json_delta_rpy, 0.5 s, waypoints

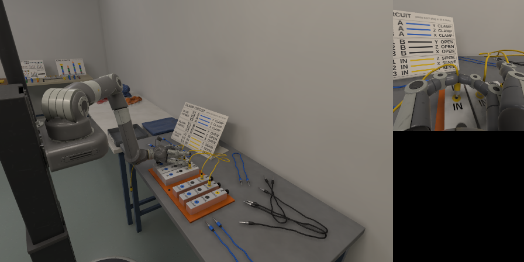R 614 112 965, 97 -23 -7, -23 -97 0, 0, tips 0 -13 159, 30 93 177, 0 8 162, -30 93 177. Base. Camera -30 -865 1619, 56 72 -41, 80 -60 3

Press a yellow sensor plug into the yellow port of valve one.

{"arm": {"position": {"x": 0.1, "y": 1.3, "z": -9.4}, "rotation": {"roll": -0.5, "pitch": -1.6, "yaw": 0.0}, "thumb": {"thumb_x": 0.0, "thumb_y": 9.1, "thumb_z": -6.0}, "index": {"index_x": 0.0, "index_y": 0.2, "index_z": -0.1}, "middle": {"middle_x": 0.0, "middle_y": -15.0, "middle_z": -10.0}, "ring": {"ring_x": 0.0, "ring_y": -0.3, "ring_z": 0.4}}, "base": {"forward": 0.1, "left": 0.0, "turn_left": 0.0}}
